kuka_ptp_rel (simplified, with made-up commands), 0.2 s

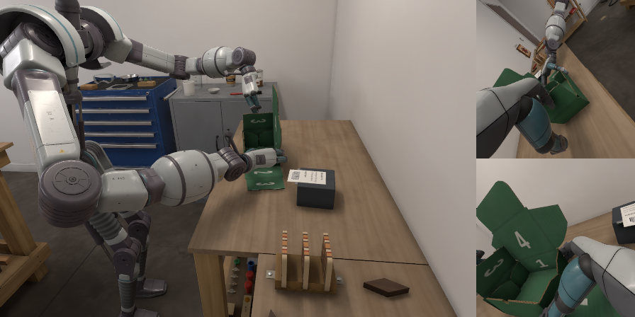R joints 44 51 -59 100 77 -13 48, 669 -84 44, 2 88 -47, 100 -2 1, 119, tips 22 -18 149, 30 136 149, 6 136 152. L joints 61 49 -52 103 86 -65 -55, 669 162 144, 28 -1 -96, 1 100 -1, 46, tips 21 -13 153, 21 -105 155, 9 -54 92. Torso joints 553. Base. Camera 584 -1106 559, -1 89 -45, 100 -2 -6

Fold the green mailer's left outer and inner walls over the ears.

R: PTP_REL {A1 -0.04, A2 -0.13, A3 0.14, A4 0.03, A5 -0.61, A6 -0.18, A7 0.51}
R: GRIP(118.9)
L: PTP_REL {A1 -2.70, A2 -0.70, A3 1.75, A4 -0.71, A5 3.19, A6 3.43, A7 -2.10}
L: GRIP(43.2)
L: SET_thumb({thumb_x 0.2, thumb_y 0.8, thumb_z 0.3})
L: SET_index({index_x 0.0, index_y -1.1, index_z -0.5})
